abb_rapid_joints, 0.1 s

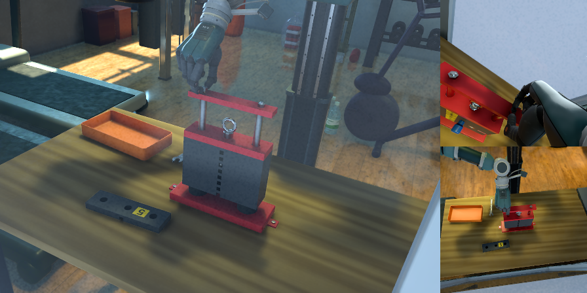R joints 98 48 -121 127 -141 68 -81, 476 -118 1076, -1 -1 -100, 100 -5 -1, 6, tips 19 32 106, 18 61 109, 6 45 63, -10 43 56, -22 42 51. Torso joints 879. Base. Camera 1184 241 1395, -80 -35 -49, -44 90 7
MoveAbsJ [97.9,48.1,-121.2,127.1,-141.4,67.9,-81.3], vmax, fine, tool0;
g_MoveTo 5.9;
Set_thumb [19.1,32.2,105.8];
Set_index [18.4,61.4,108.7];
Set_middle [6.2,44.8,62.9];
Set_ring [-10.1,43.2,55.7];
Set_little [-22.1,42.2,50.9];
Set_torso [879.1];
Set_base [0.0,0.0,0.0];

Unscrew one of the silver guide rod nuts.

MoveAbsJ [93.2,38.8,-115.0,123.1,-132.7,89.7,-55.8], vmax, fine, tool0;
g_MoveTo 12.0;
Set_thumb [18.5,28.2,106.2];
Set_index [17.4,66.3,107.6];
Set_middle [6.2,44.3,65.9];
Set_ring [-10.1,41.7,58.2];
Set_little [-21.6,41.2,52.9];
Set_base [0.1,0.0,0.0];
